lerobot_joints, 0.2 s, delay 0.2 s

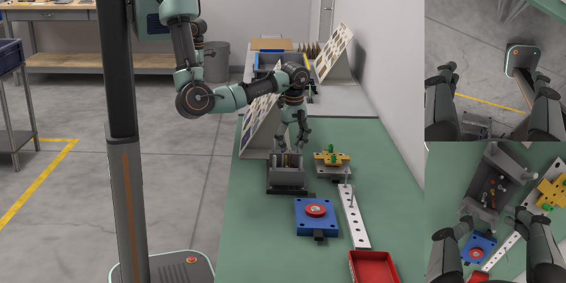R joints -4 27 108 31 -98 -7, 407 -339 137, 6 6 -100, 96 27 7, 43, tips 0 -37 146, 12 23 147, -12 24 147. L joints -43 72 130 49 -68 131, 254 370 155, 0 0 -100, 0 -100 0, 126, tips 0 75 145, 12 -74 147, -12 -74 147. Torso joints 919. Base. Camera -177 -1666 783, 21 89 -40, 97 -24 -2
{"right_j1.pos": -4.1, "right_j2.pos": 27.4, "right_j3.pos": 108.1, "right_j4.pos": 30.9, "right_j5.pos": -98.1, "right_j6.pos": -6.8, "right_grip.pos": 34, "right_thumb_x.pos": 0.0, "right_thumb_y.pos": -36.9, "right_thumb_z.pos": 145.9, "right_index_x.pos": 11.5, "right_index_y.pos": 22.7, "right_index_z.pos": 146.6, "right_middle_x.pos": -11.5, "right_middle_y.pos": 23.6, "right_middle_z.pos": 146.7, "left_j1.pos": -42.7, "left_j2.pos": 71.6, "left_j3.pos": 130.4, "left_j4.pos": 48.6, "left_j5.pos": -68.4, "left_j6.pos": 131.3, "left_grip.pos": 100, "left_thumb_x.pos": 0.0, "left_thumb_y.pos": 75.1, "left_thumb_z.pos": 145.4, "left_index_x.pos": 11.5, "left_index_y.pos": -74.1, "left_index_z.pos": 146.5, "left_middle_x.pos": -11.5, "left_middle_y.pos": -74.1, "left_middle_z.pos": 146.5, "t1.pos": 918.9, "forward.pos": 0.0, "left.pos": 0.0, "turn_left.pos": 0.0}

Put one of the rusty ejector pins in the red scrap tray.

{"right_j1.pos": -4.1, "right_j2.pos": 27.4, "right_j3.pos": 108.1, "right_j4.pos": 30.9, "right_j5.pos": -98.2, "right_j6.pos": -6.7, "right_grip.pos": 14, "right_thumb_x.pos": 0.0, "right_thumb_y.pos": -20.0, "right_thumb_z.pos": 145.9, "right_index_x.pos": 11.5, "right_index_y.pos": 15.8, "right_index_z.pos": 146.7, "right_middle_x.pos": -11.5, "right_middle_y.pos": 16.2, "right_middle_z.pos": 146.8, "left_j1.pos": -42.8, "left_j2.pos": 71.7, "left_j3.pos": 130.3, "left_j4.pos": 48.7, "left_j5.pos": -68.4, "left_j6.pos": 131.3, "left_grip.pos": 100, "left_thumb_x.pos": 0.0, "left_thumb_y.pos": 75.1, "left_thumb_z.pos": 145.4, "left_index_x.pos": 11.5, "left_index_y.pos": -74.1, "left_index_z.pos": 146.5, "left_middle_x.pos": -11.5, "left_middle_y.pos": -74.1, "left_middle_z.pos": 146.5, "t1.pos": 918.9, "forward.pos": 0.0, "left.pos": 0.1, "turn_left.pos": 0.0}
